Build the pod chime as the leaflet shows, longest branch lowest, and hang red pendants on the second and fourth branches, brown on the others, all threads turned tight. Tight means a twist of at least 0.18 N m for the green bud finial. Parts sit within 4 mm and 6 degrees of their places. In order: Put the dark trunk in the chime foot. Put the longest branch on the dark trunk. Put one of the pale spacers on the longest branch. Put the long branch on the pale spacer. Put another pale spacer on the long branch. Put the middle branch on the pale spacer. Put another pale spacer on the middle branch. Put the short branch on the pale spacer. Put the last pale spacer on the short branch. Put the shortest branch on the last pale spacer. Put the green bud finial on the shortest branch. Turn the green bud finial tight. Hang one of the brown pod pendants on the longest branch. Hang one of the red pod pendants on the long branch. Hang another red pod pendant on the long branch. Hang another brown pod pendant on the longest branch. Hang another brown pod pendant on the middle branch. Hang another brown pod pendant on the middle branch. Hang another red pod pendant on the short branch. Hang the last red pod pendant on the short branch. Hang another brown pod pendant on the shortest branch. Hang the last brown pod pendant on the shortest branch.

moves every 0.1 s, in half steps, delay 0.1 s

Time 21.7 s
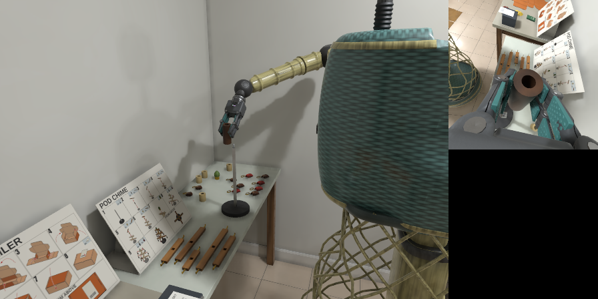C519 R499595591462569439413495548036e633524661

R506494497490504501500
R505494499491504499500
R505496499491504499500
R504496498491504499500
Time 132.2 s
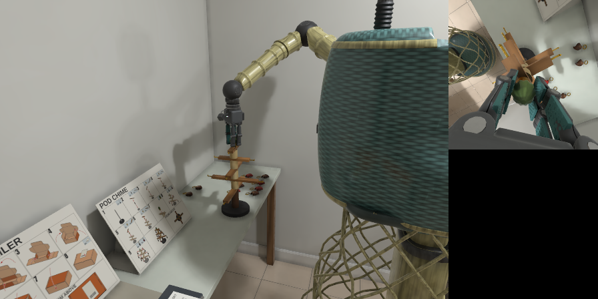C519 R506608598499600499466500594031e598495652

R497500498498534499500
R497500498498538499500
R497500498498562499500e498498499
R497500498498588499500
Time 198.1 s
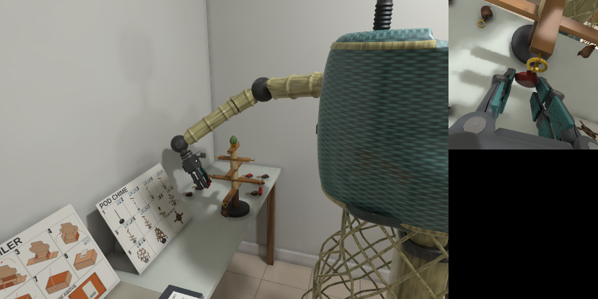C519 R469667612548587485469501405038e545557633

hold
hold
R498498499
hold
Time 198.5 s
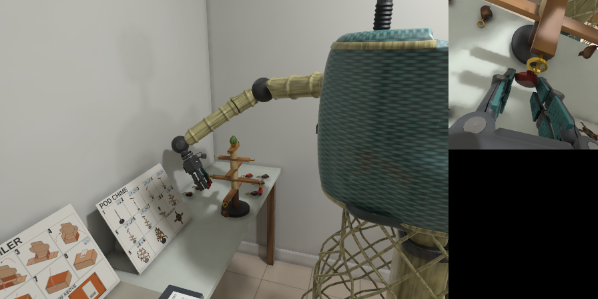C519 R469667612548587485469501405038e545557633

hold
R500498500500500500512
hold
hold
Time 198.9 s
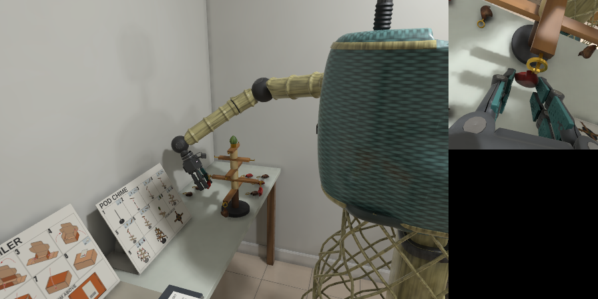C519 R469667612548587485469501405043e545557633

hold
hold
hold
hold
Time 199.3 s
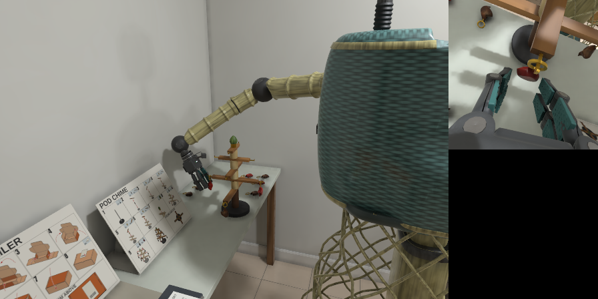C519 R469667612548587485469501405051e545557633

hold
hold
hold
hold
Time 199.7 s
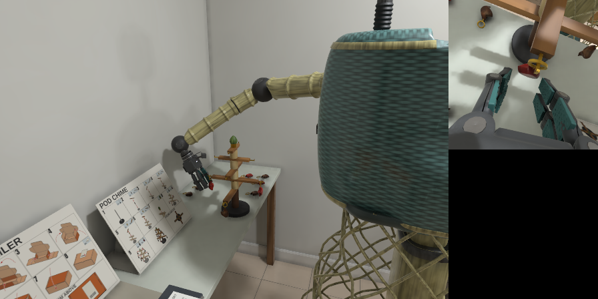C519 R469667612548587485469501405051e545557633

hold
hold
hold
hold
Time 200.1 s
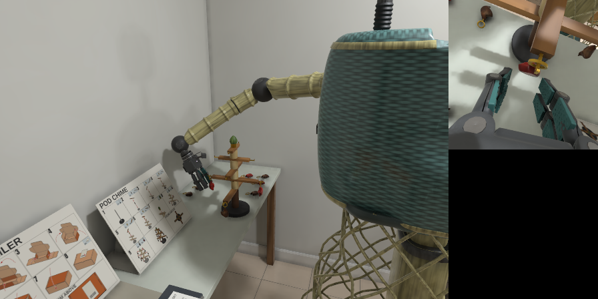C519 R469667612548587485469501405051e545557633

hold
hold
hold
hold
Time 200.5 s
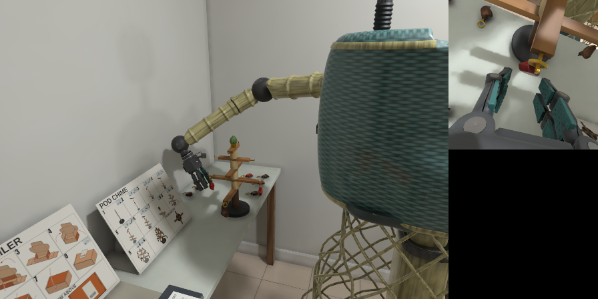C519 R469667612548587485469501405051e545557633

hold
hold
hold
R486476504
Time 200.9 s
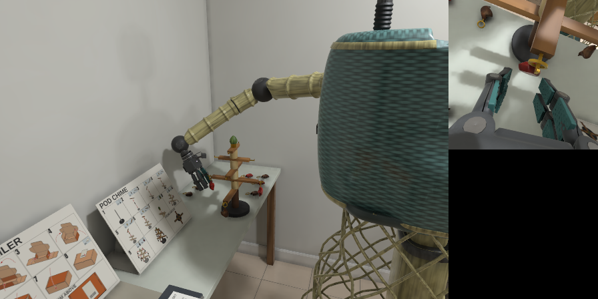C519 R469667612548587485469501405051e545557633

R475456507
R477456508503504499500
R490474510506512497500
R501490519516524493500
